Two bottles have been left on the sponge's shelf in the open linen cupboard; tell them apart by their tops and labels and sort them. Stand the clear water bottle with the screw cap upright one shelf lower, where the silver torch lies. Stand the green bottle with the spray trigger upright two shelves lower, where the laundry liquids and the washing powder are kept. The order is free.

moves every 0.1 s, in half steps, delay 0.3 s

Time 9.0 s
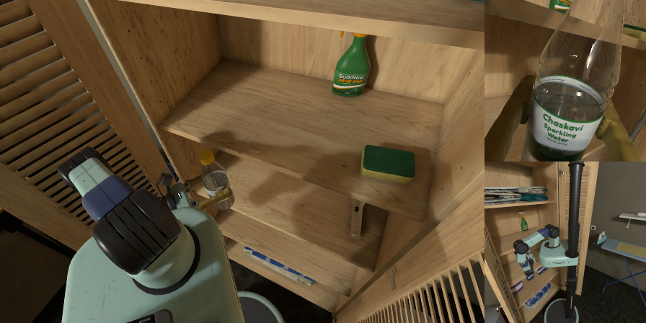C552 R476650349589499545545500411056e421599324

hold
hold
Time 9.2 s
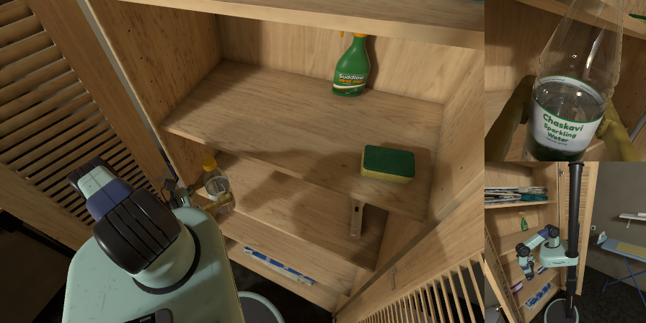C552 R476653349589499545545500411056e422602323

R500502500
R500512500e500514500
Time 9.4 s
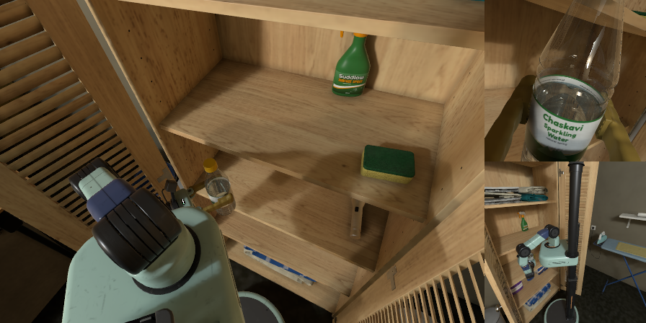C552 R476653349589500545545500411056e422602323

R500528500e500528500
R500542500e500542500
